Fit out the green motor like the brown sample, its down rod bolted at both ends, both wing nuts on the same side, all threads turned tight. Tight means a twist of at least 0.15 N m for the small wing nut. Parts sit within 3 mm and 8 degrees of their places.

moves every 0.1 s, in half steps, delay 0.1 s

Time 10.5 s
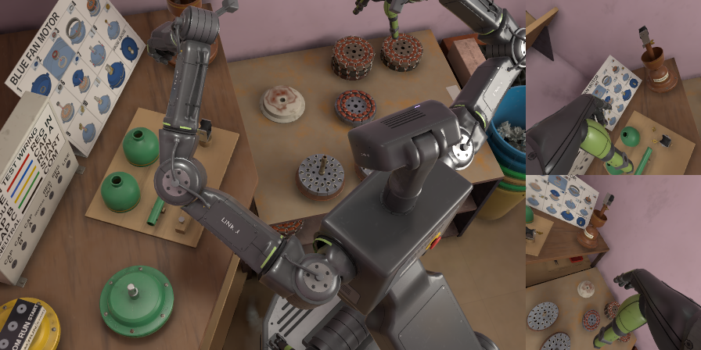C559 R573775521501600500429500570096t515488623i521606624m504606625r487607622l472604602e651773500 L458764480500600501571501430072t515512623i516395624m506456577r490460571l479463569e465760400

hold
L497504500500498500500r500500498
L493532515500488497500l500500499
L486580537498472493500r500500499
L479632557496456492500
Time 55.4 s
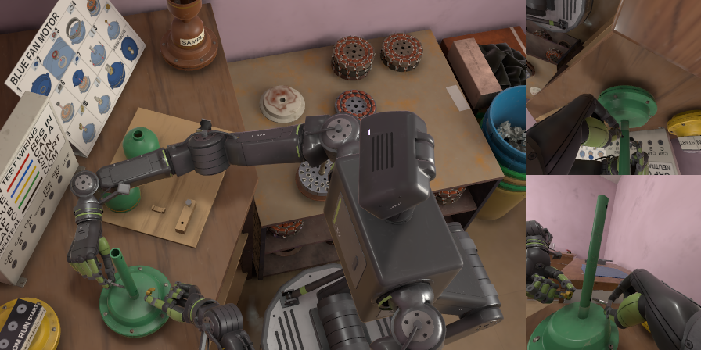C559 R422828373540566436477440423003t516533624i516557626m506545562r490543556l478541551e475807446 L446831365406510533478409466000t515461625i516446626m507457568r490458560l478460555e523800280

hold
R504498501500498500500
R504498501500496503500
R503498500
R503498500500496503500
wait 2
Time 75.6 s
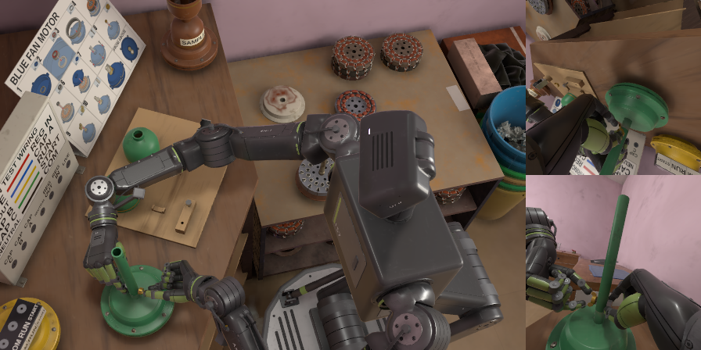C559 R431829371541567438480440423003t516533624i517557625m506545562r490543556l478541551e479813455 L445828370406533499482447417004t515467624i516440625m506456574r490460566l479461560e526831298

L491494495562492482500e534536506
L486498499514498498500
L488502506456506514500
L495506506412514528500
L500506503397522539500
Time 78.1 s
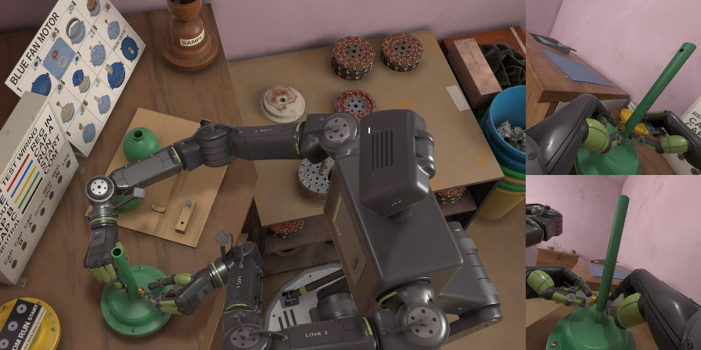C559 R431829370541567438480440423003t516533624i517557625m506545562r490543556l478541551e479813455 L445829369406527520520498598002t514466624i516441625m506456574r490460566l479461560e502790315

L502500497613494481500
L501500498612490483500
L503502500611480487500
L503504502610472489500
L504504505610466489500
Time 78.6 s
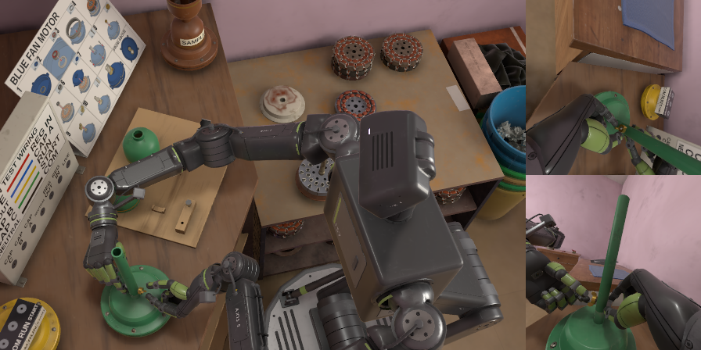C559 R431829370541567438480440423003t516533624i517557625m506545562r490543556l478541551e479813455 L445829369405511530503410544004t515467624i516440626m506456574r490460566l479461560e512806297

L504500505605462485500
L504498505603456478500
L501494506602454470500
L501490506601458462500e529558515
L500488503593464461500e530552513
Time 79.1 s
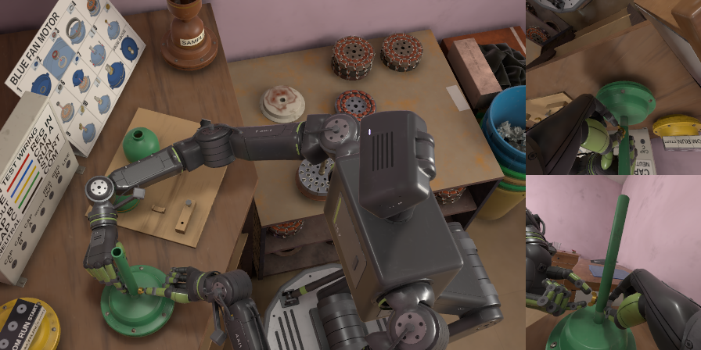C559 R431829371541567438480440423003t516533624i517557625m506545562r490543556l478541551e479813455 L445829370401517501485417446004t515467624i516440626m506456574r490460566l479461560e521824297

L500492500557480476500
L501496498519494492500
hold
hold
L501496496545500487500
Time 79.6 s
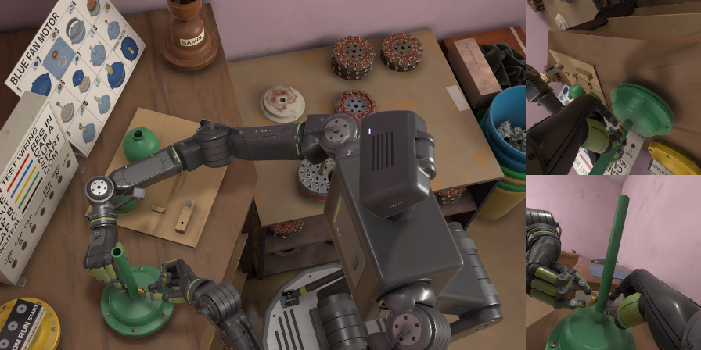C559 R431829371541567438480440423003t516533624i517557625m506545562r490543556l478541551e479813455 L445828370406533498482444419004t515467624i516440626m506456574r490460566l479461560e524827298

L499494492584498474500
L492494491560498481500
L486496499515500497500
L488504506458506515500
L495508504414512532500e453456509
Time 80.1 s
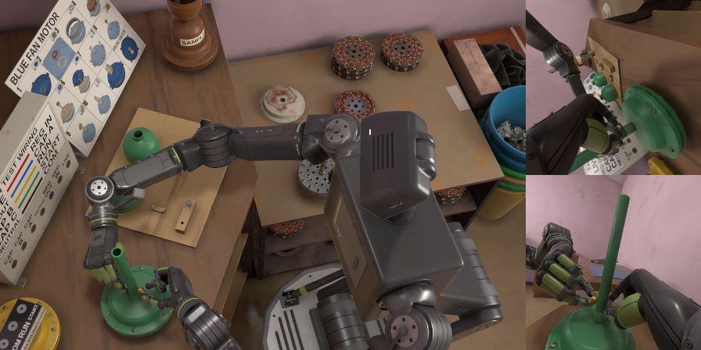C559 R431829370541567438480440423003t516533624i517557625m506545562r490543556l478541551e479813455 L443828369410542511478477405004t515467624i516440626m506456574r490460566l479461560e527830296

L502506501400522544500e458454505
L504506501400530547500
L504504495400540544500t498499500
L502500494402546538500
L502498494400544528500t497498500
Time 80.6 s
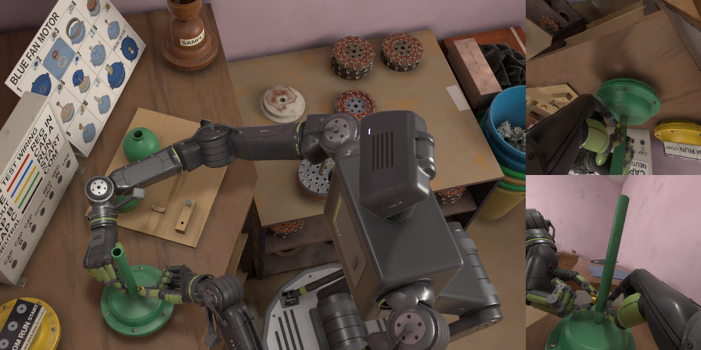C559 R431828370541567438480440423003t516533624i517557625m506545562r490543556l478541551e479813455 L442829370401509513488405471005t517468624i516439626m506456574r490460566l479461560e518816295

L502496494394540522500t497498500
L501494496393538518500t497498500
L501492496392534515500t497498500i500501499
L501492498391524517500e460440545
L502494501388514520500
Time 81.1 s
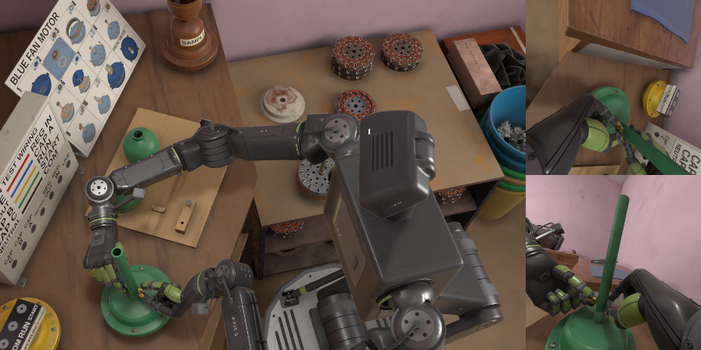C559 R431829370541567438480440423003t516533624i517557625m506545562r490543556l478541551e479813455 L442829369409516537514426566004t515467625i516439625m506456574r490460566l479461560e508797301

L503496502387506521500
L504494505388502524500
L504496505390500524500t499499499e476484583
L506498505397500522500i500502500
L510498500436500514500
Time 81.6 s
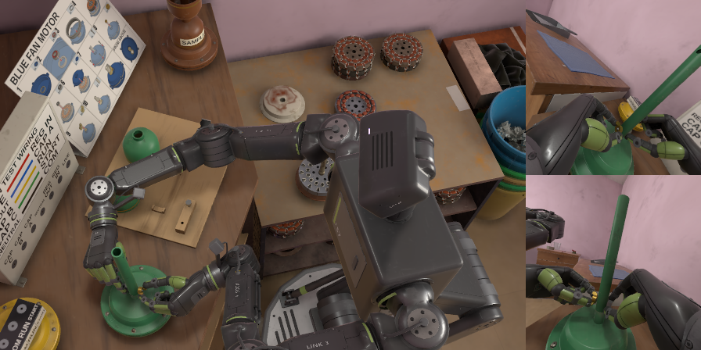C559 R431829371541567438480440423003t516533624i517557625m506545562r490543556l478541551e479813455 L442829369405527517524525594004t514466625i516439625m506456574r490460566l479461560e500789323

L512496497481500505500
L515498494539498492500
L516500492589498480500
L509500492611498477500t501500500
L505500494615498475500t501501500i500499500
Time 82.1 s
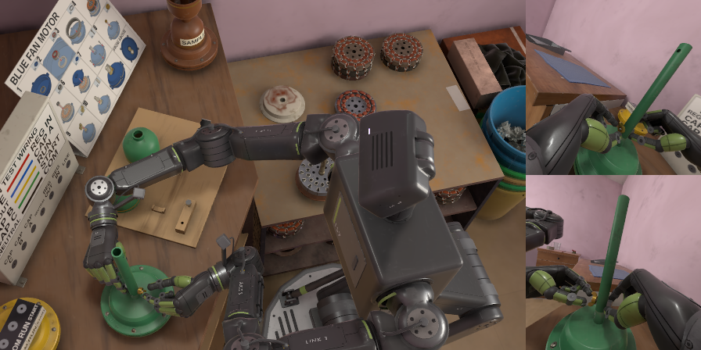C559 R431829371541567438480440423003t516533624i517557625m506545562r490543556l478541551e479813455 L445829369406527522524501597002t514466624i516441625m506456574r490460566l479461560e502793313

L502500497614494477500
L501500498613490479500
L503502500610482482500
L504502501609472483500
L504504505609466483500e545578482
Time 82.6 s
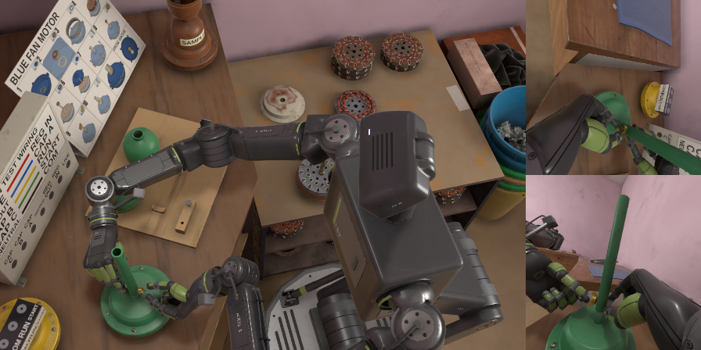C559 R431829370541567438480440423003t516533624i517557625m506545562r490543556l478541551e479813455 L445829369407512534505411546003t514467624i516440625m506456574r490460566l479461560e514808295

L502502507605462482500
L504498505602456476500
Rt501512497i501490497 L502494504599454468500
L500492503597458459500
L499490502598464455500
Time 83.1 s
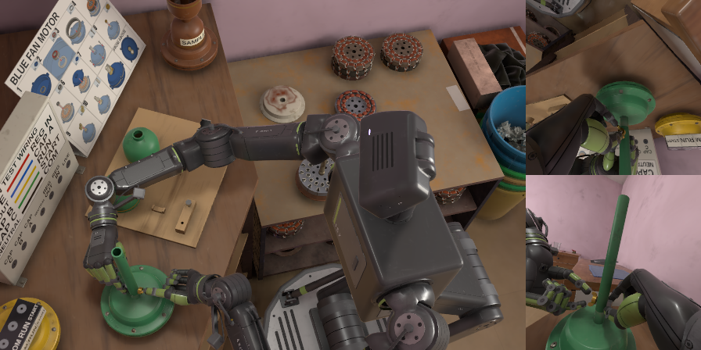C559 R431829371541567438480440423003t516533624i516557626m506545562r490543556l478541551e479813455 L445829369402517505483416448003t514467624i516440625m506456574r490460566l479461560e523825297

L498490499600474456500e540552511
L498490496598484462500
L491492495566490477500t502501501
L486496499519498495500
L488502506463506515500
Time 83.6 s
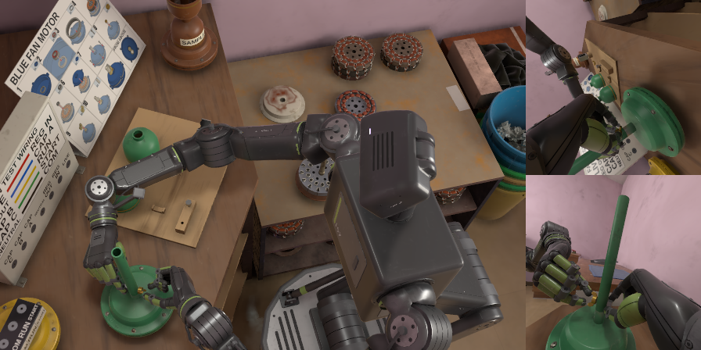C559 R431829371541567438480440423003t516533624i516557626m506545562r490543556l478541551e479813455 L444828369411543512479483404004t515467624i516440625m506456574r490460566l479461560e530834299

L494508505416512531500
L499506502399520543500t500499499
L503506500400530547500t498499499
L504506495402540545500e476456489
L503502492401546540500t497499500
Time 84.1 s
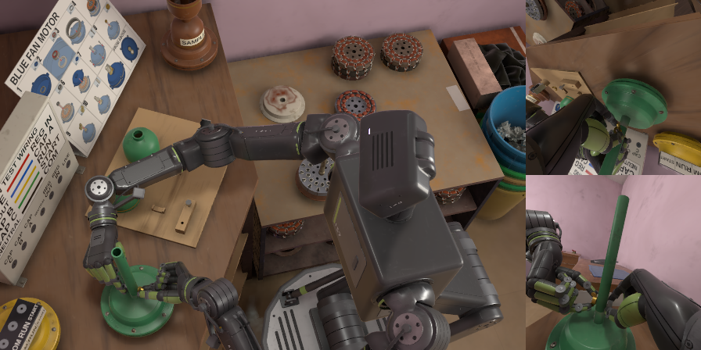C559 R431828371541567438480440423003t515533624i516557626m506545562r490543556l478541551e479813455 L442829370401515506484415450005t517468624i516439625m506456574r490460566l479461560e520822297

L503498492398546530500
L502496494397542522500t497498500
L501494496394538516500
L501492496391534517500
L502492497390524518500i500501500
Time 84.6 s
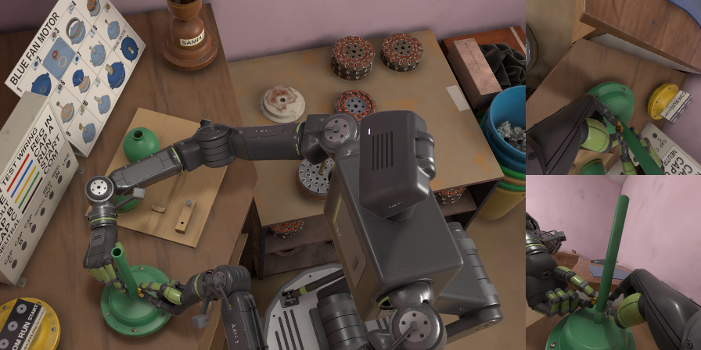C559 R431828371541567438480440423003t515533624i516557626m506545562r490543556l478541551e479813455 L442829369407512535507413548004t515467625i516439625m506456574r490460566l479461560e511803298

L503494500390514521500e459450559
L503494502387508521500t498499499i500502500
L502496504389502523500
L502496504390500524500t499499499e473472588
L505498504393500524500
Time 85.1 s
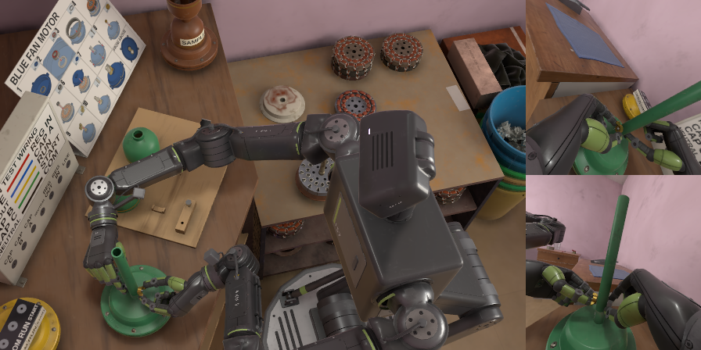C559 R431829371541567438480440423003t516533624i516557626m506545562r490543556l478541551e479813455 L442829369406527523524502597004t514467624i515439626m506456574r490460566l479461560e501790318

L509498502429500516500i500502499
L514498498
L516498492535498491500i500502499
L516500492586500481500t500499500
L509500492611498477500i500499500
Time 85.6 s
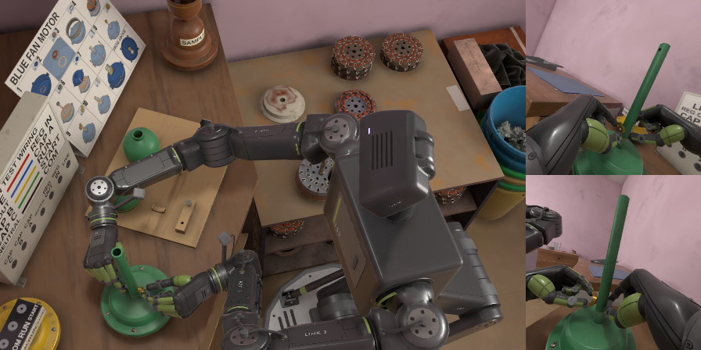C559 R431829371541567438480440423003t516533624i516557626m506545562r490543556l478541551e479813455 L444829369405527516523525594003t514466624i516441625m506456574r490460566l479461560e501791318

L503500492614496477500t501501501
L501500496612494476500e541554418
L502500497611492477500
L503502500612482483500
L503502502611472485500
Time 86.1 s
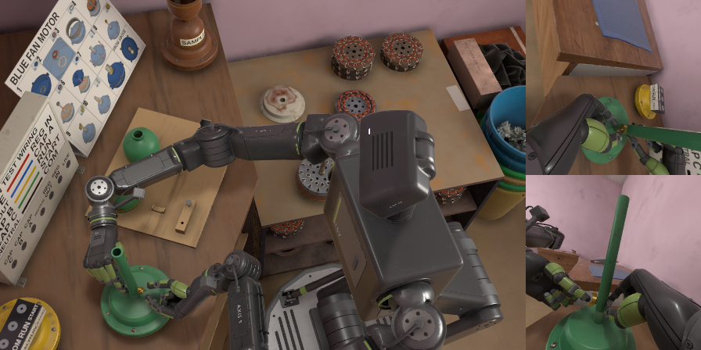C559 R431829371541567438480440423003t516533624i516557626m506545562r490543556l478541551e479813455 L445829368408517536512425565004t514467625i516440625m506456574r490460566l479461560e512806298

L504502505609466483500
L504502505607462482500
L504500505602458476500
L504496505597456469500
L500492503597456459500e526556522
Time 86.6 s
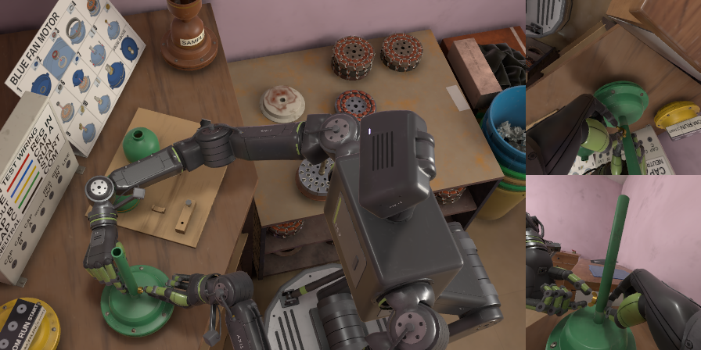C559 R431829371541567438480440423003t516533624i516557626m506545562r490543556l478541551e479813455 L445829369401510512487406468004t515467625i516440625m506456574r490460566l479461560e522823296

L499490502596462455500
L498492499563476471500
L500496497523492490500
hold
hold
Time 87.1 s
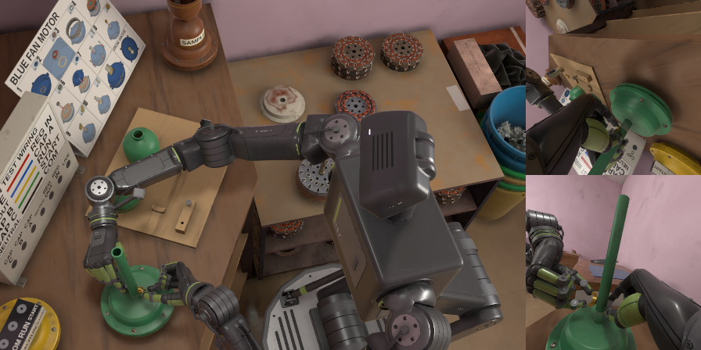C559 R431829371541567438480440423003t516533624i516557626m506545562r490543556l478541551e479813455 L445829369406533501479444420004t515467625i516440625m506456574r490460566l479461560e526830299

L503494502545490487500
L500490503584482474500
L493492499562488479500
L486496502514498495500
L488502503456506514500
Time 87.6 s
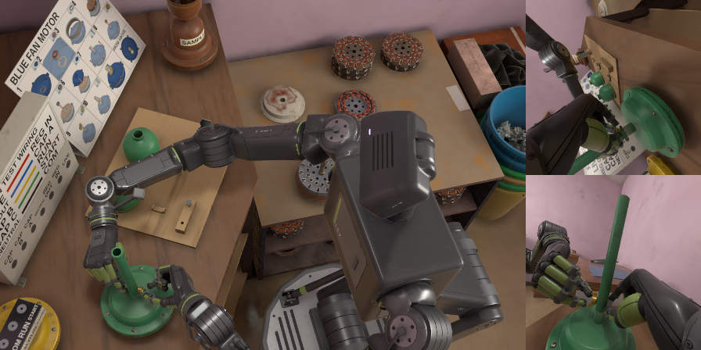C559 R431829370541567438480440423003t516533624i516557626m506545562r490543556l478541551e479813455 L444828370410543510481483403004t515467625i516440625m506456574r490460566l479461560e530836301

L494506501414512529500e455454503
L500506500398522540500
L503506500399532543500t499499499
L504504498400540541500
L504502495401546537500
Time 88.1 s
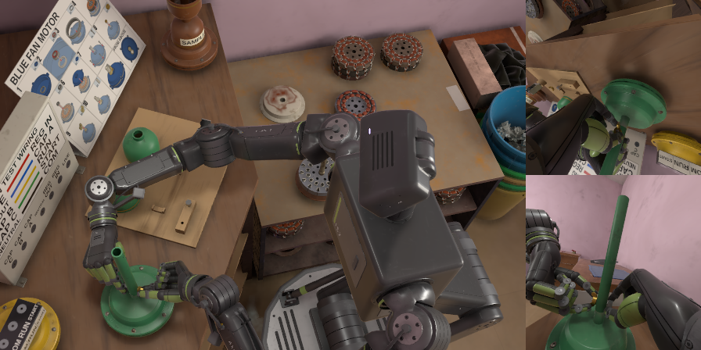C559 R431828371541567438480440423003t515533624i516557626m506545562r490543556l478541551e479813455 L442829370401515503485414452005t517468625i516440625m506456574r490460566l479461560e520822299

L502500494398546527500t497498499
L502496494395542518500e462434503
L504494495391538514500
L502494497389534513500t497498500
L501492498389524513500
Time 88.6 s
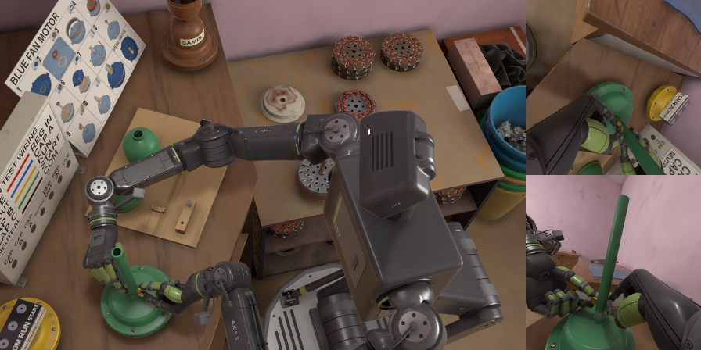C559 R431828371541567438480440423003t515533624i516557626m506545562r490543556l478541551e479813455 L442829370406512532507414550004t516467624i516439625m506456574r490460566l479461560e510804300

L503494500387514516500t497499500
L503494502384508519500i500501500
L502496504386502520500
L502496504388500520500e479486580
L505498506395500518500i500502500e484482579
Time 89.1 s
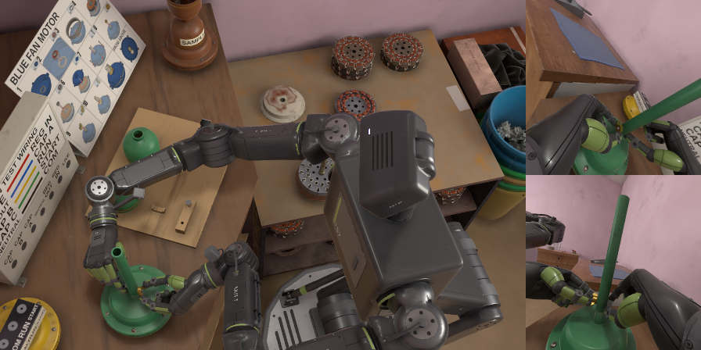C559 R431829371541567438480440423003t515533624i516557626m506545562r490543556l478541551e479813455 L442829370406526519521505598004t514466624i515439626m506456574r490460566l479461560e501792320

L510500503436500511500e487458576
L514496498481498505500e492452549
L515498494539498492500e503504470
L516498492589500483500t501500500e514540410
L508496486612498480500t502501500e523540399
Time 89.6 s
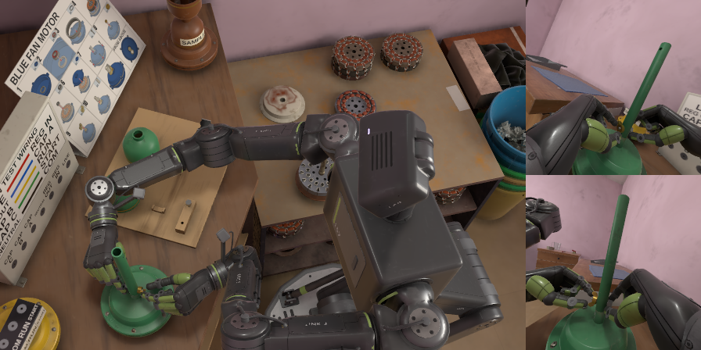C559 R431828371541567438480440423002t516533624i516557626m506545562r490543556l478541551e479813455 L445829370405527514521523595003t513466624i516440626m506456574r490460566l479461560e500789321

L503500492614496480500e529542406
L502500497613494481500i500499500e537550413
L501500498613490481500
L503502500612482486500
L503504502610472489500
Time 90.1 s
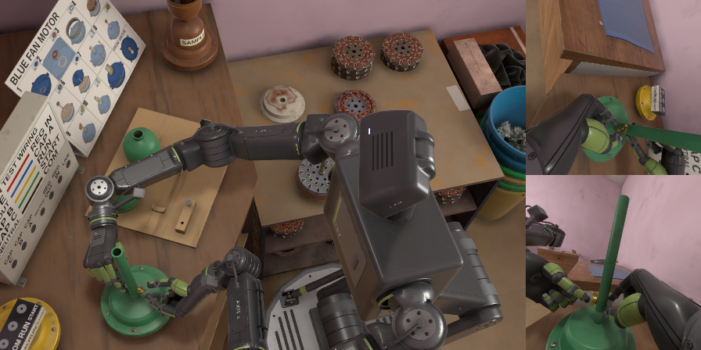C559 R431829371541567438480440423003t516533624i516557626m506545562r490543556l478541551e479813455 L445829369407516533509423563004t515467624i516440626m506456574r490460566l479461560e510803299

L502504504608464488500
L504500505606462484500
L504498505604458477500
L502496504600454472500e533566513
L500492503599456463500
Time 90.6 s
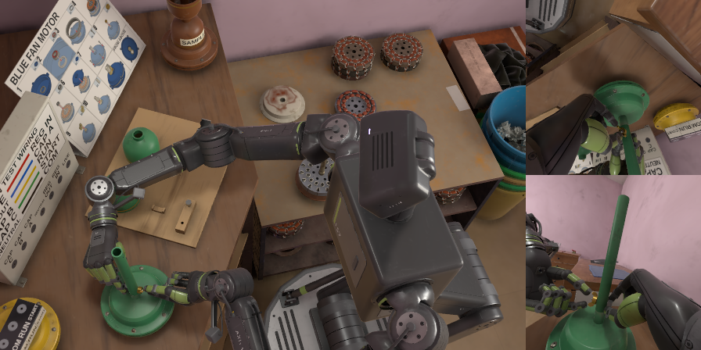C559 R431829371541567438480440423003t516533624i516557626m506545562r490543556l478541551e479813455 L445829370401511508487407466004t515467624i516440626m506456574r490460566l479461560e520822297

L500490497601462457500
L500488497602474460500
L498490499600484466500e549554502
L493492499566492480500e531536509
L486496502518498496500
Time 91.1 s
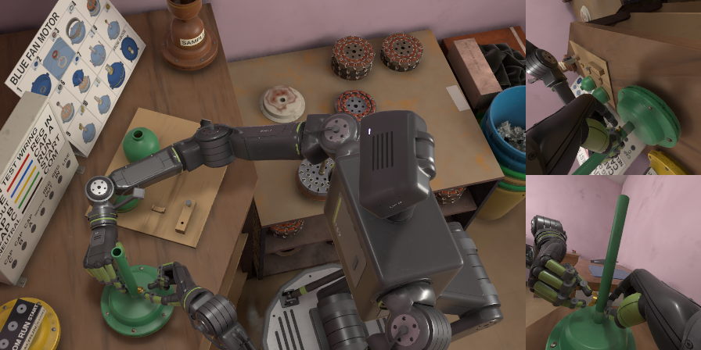C559 R431829371541567438480440423003t516533624i516557626m506545562r490543556l478541551e479813455 L444829370410543508481480404004t515467624i516440626m506456574r490460566l479461560e530835299

L488500503461506515500
L494506501415512528500
L500506500399520538500
L502506501399530543500
L504506498400540541500
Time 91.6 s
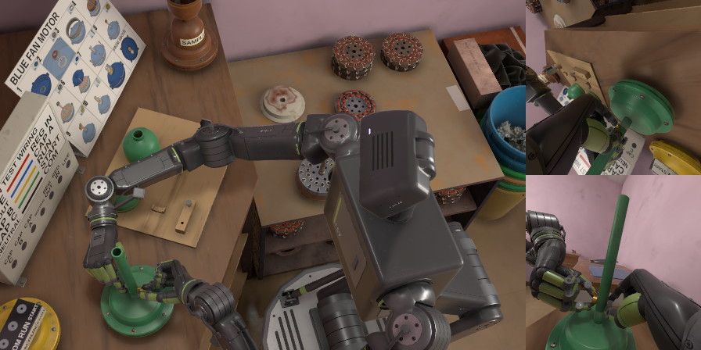C559 R431829371541567438480440423002t515533624i516557626m506545562r490543556l478541551e479813455 L442829370403524499483428433005t516467624i516439626m506456574r490460566l479461560e521823298

L504502495399546536500e473448489
L502500494398546527500t497498500
L502496494394544519500
L501494496391540514500t496498500
L501492498389534513500
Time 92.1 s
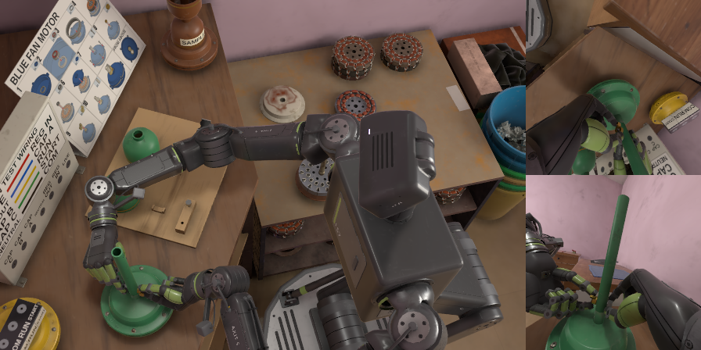C559 R431828371541567438480440423003t515533624i516557626m506545562r490543556l478541551e479813455 L442829369404508528500404529004t516467625i516439626m506456574r490460566l479461560e512806298

L503494500389524513500t496499500
L503494500389514515500
L503494502387508519500
L504496505386504520500i500502499
Rt502512496 L502496504387502519500e480496581
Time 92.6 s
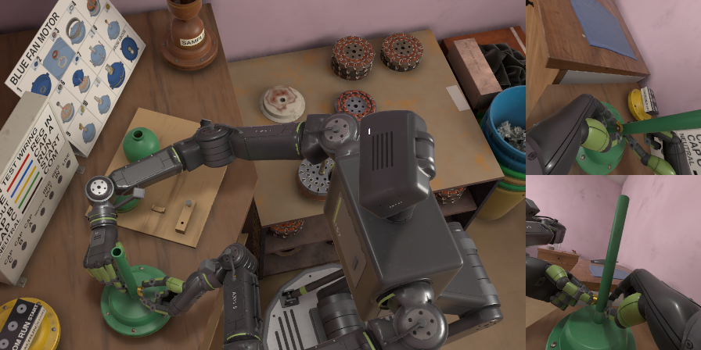C559 R431829371541567438480440423003t515533624i516557626m506545562r490543556l478541551e479813455 L442829370407525525521481596004t514467625i515439626m506456574r490460566l479461560e501790317

L504498505393500518500t499499499
L510500503429498513500e489472567
L513496500476498504500t500499499i500502500e492456549
L516498495536498493500e504506472
L516498492586500483500t501500500e515540413
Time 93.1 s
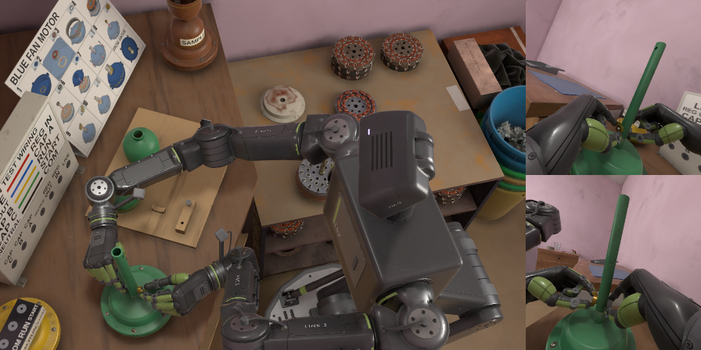C559 R431829371541567438480440423002t515533624i516557626m506545562r490543556l478541551e479813455 L443829370404526509519541589003t513466624i515439626m506456574r490460566l479461560e499787326

L510500487610498482500
L505500491613496481500i500499500
L502500497613494481500t501501500
L501500498613492481500
L503502500613482484500
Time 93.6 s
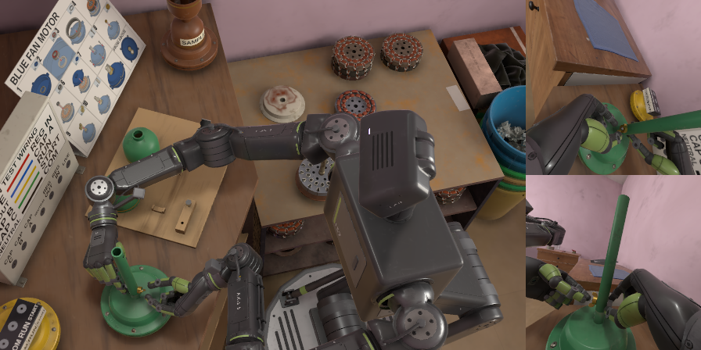C559 R431829371541567438480440423002t516534624i516557626m506545562r490543556l478541551e479813455 L445829369408521532514441579003t515466624i516440625m506456574r490460566l479461560e508800302

L503502502611472487500
L504502505608466488500
L504502505607462486500
L502500504604458480500
L500496503600454472500e533566513
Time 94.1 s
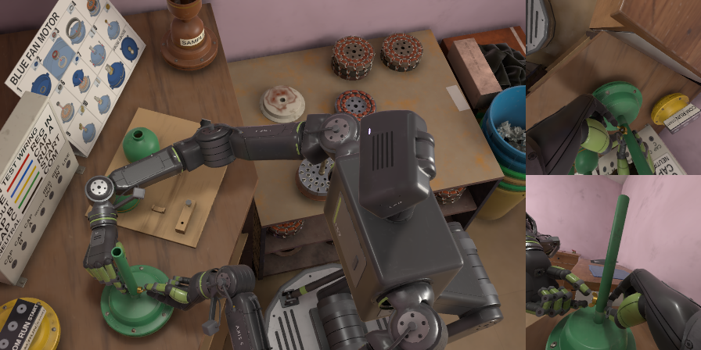C559 R431829371541567438480440423002t516534624i516557626m506545562r490543556l478541551e479813455 L445829370401506515492401487004t515467624i516440625m506456574r490460566l479461560e519819296

L502492501598456462500
L501490498596464458500
L500490497565478472500
L500496497525490491500
hold
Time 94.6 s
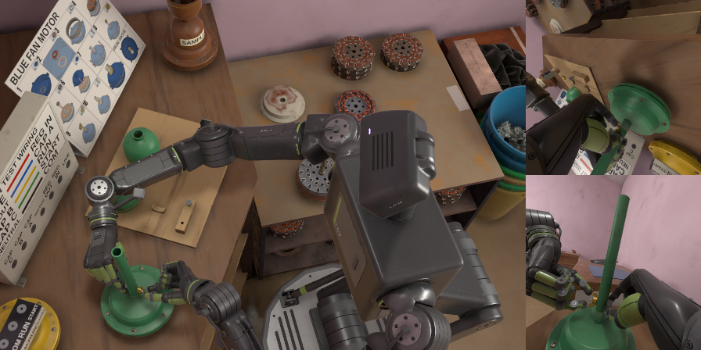C559 R431829371541567438480440423002t516533624i516557626m506545562r490543556l478541551e479813455 L444829369406533498482444419004t515467624i516440625m506456574r490460566l479461560e525829299

hold
L503494502545494487500
L500490503584488474500e544550509
L491492498562490482500e529536512
L484496501515496497500
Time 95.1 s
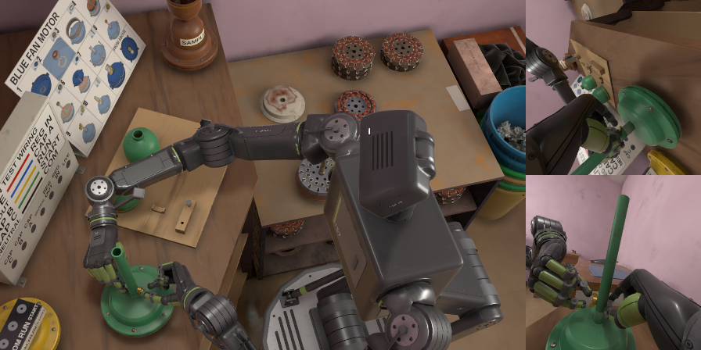C559 R431829371541567438480440423002t516533624i516557626m506545562r490543556l478541551e479813455 L444828370410543507483480404004t515467624i516440625m506456574r490460566l479461560e531836300

L488502503457504513500
L496508502412512528500
L502508501397522539500
L503506500397532542500
L502504497399540538500t498498500e470450490
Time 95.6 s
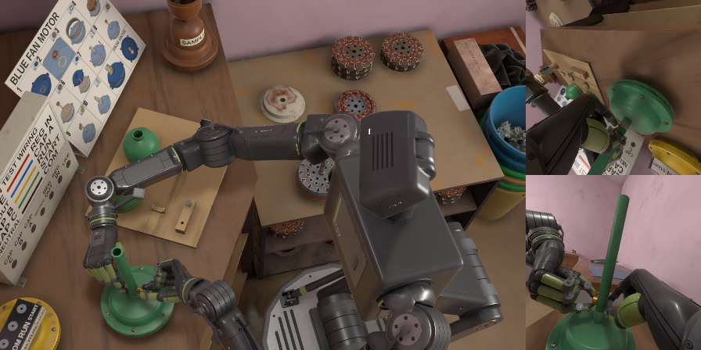C559 R431829371541567438480440423002t515534624i516557626m506545562r490543556l478541551e479813455 L442830370403522498485426435005t517468624i516440625m506456574r490460566l479461560e520824299

L502502494399546533500t497498500
L502498494396546523500t496498500
L502496494394542516500
L501494496392540512500t496498500
L501494496389534510500t496499500
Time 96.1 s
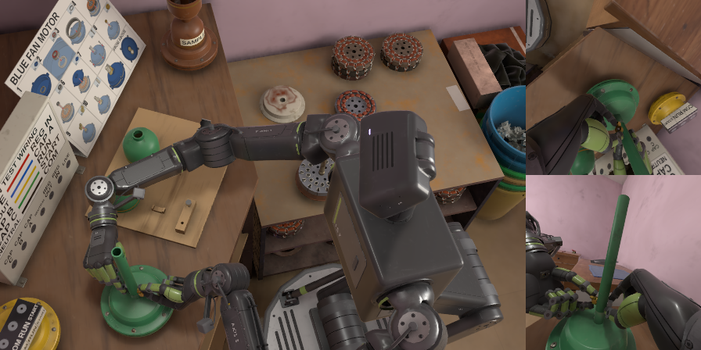C559 R431829371541567438480440423002t515533624i516557626m506545562r490543556l478541551e479813455 L442829370404508526500405530004t516467625i516439625m506456574r490460566l479461560e511806299

L503494500386524510500
L503494502386514513500e459446569
L503494502385508517500i500501500
L502496504388504517500t498499499i500502500
L502496504402500515500e482486572
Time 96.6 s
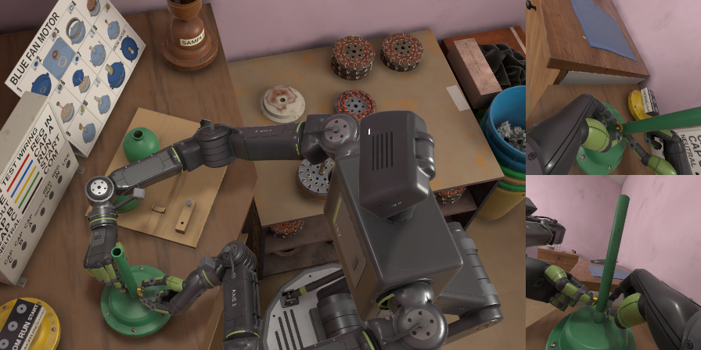C559 R431829371541567438480440423002t515533624i516557626m506545562r490543556l478541551e479813455 L442829370406526523519482597004t514467625i515438626m506456574r490460566l479461560e501791318

L503496502419500513500e492508549
L505500504429500510500i500503499e491484561
L509500502454500507500t500499500e490452565
L512496497e494452546
L516498495538498494500t501500500e503506467
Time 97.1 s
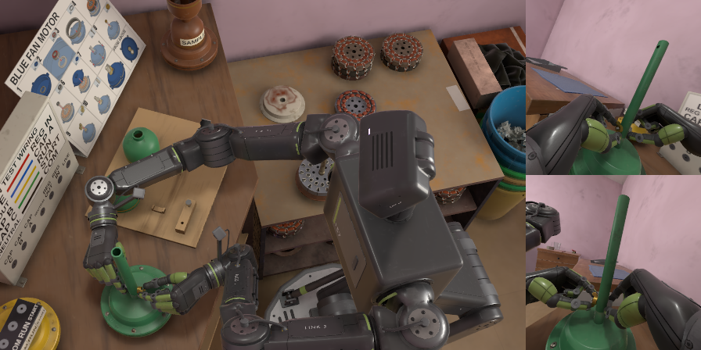C559 R431829371541567438480440423002t515533624i516557626m506545562r490543556l478541551e479813455 L442829370403525507518544588004t513466624i515439626m506456574r490460566l479461560e499784332

L516498492587498486500t501500500i500503499e511538415
L511500489609498483500t501501500e519540401
L503496492615498483500t501501500i500499500e528540402
L501500496615494483500e535548406
L502502497613490484500
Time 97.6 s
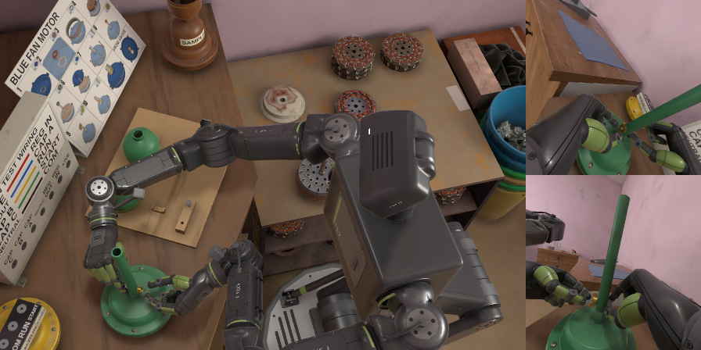C559 R431829371541567438480440423002t516534624i516557626m506545562r490543556l478541551e479813455 L445829369407524527516460590003t514467624i516441625m506456574r490460566l479461560e505795307

L503502500614482487500
L503502502611474490500
L504504505609466491500
L504502505607462486500
L504498505604458480500
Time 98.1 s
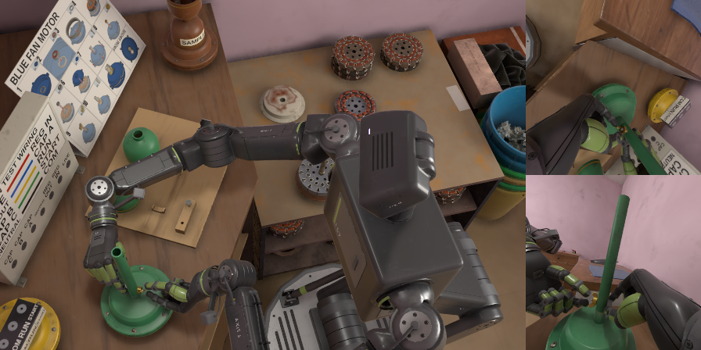C559 R431829371541567438480440423002t516534624i516557626m506545562r490543556l478541551e479813455 L445830370402506520495400508004t515467624i516440625m506456574r490460566l479461560e516814297

L502496504602454473500
L500494503600456466500
L500492500599462460500e535556510
L500490497602474460500e545558504
L498488499604482467500t501499500
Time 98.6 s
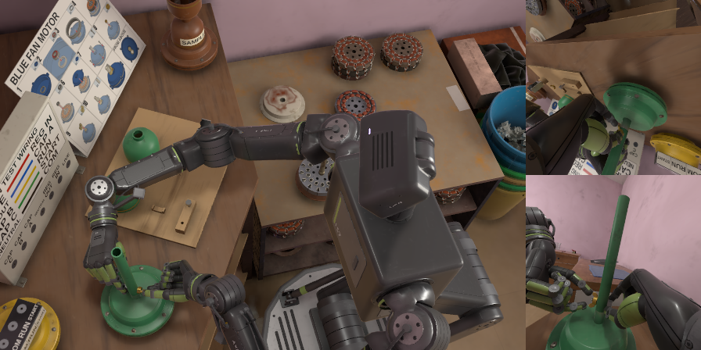C559 R431829371541567438480440423002t516534624i516557626m506545562r490543556l478541551e479813455 L445829370405532498483443419004t514468624i516440625m506456574r490460566l479461560e526830298

L492492497572490480500
L486494499525498494500
L488500503466506511500
L495508504418512525500
L500508503398520537500t499500500
